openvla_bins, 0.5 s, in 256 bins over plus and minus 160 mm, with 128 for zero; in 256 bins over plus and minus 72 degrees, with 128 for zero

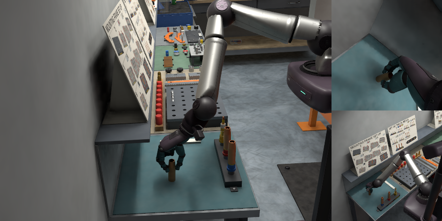R 20 191 1181, 5 89 45, -100 5 1, 18, tips 15 29 124, 24 62 126, 6 63 125, -10 40 64, -21 40 58. Base. Camera 753, -6 -89 -45

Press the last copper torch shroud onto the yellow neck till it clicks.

159 86 139 128 128 128 9 128 127 128 128 127 128 128 127 128 128 128 124 128 128 126 128 128 128
